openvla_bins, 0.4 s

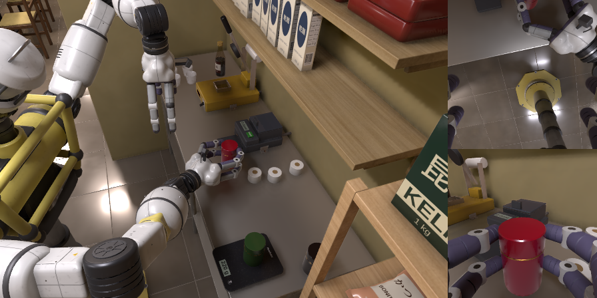R 22 16 1418, 58 -41 70, 80 41 -43, 63, tips 29 -44 234, 29 44 233, -29 45 234, -29 -45 234. L -223 -160 1245, 0 72 70, 10 69 -71, 202, tips 29 117 235, 29 -117 235, -29 -117 235, -29 117 235. Camera 1123, 0 -72 -70

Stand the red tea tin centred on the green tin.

139 143 57 128 128 128 61 128 128 128 128 128 128 128 128 128 128 128 128 128 128 128 128 128 128 255 128 128 128 128 128 128 128 128 128 128 128 128
